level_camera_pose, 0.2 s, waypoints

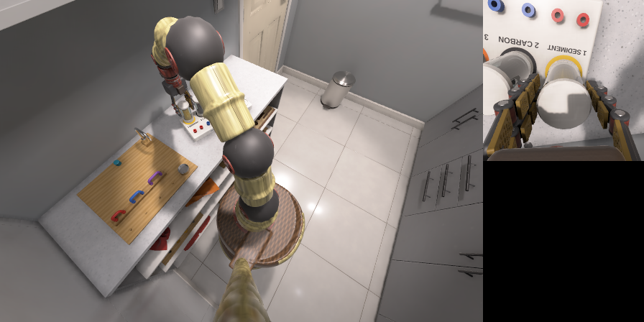R -297 671 644, 0 100 0, -65 0 -76, 64. Base. Camera 795, 0 89 45, 100 0 0
R426668411500600500435500424064 B500500500

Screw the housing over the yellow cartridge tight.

R426668411500600500435500424067 B500501500
